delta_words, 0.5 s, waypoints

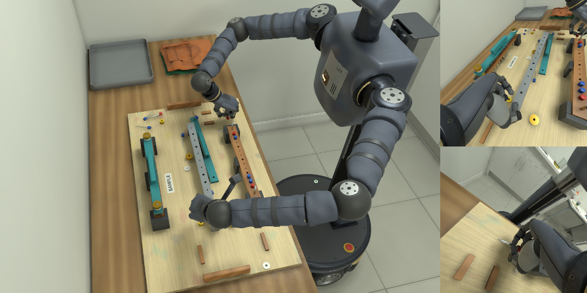R 40 1097 1133, -2 100 -3, 98 3 19, 0, tips 17 38 106, 19 53 107, 7 44 63, -10 41 57, -22 41 51. L -8 1040 671, 31 90 31, 83 -9 -55, 9, tips 17 -30 107, 18 -64 108, 6 -43 74, -10 -40 66, -21 -40 59. Base. Camera 1143, 1 75 67, 100 -1 0

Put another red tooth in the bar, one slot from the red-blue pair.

R left 43 up 46 away 3 tipnear 20 cw 20 tipleft 15t501506498i501495497m500500500r500500500l501499500 L right 0 close 1t500500500i500500500m500500500r500500500l500500500
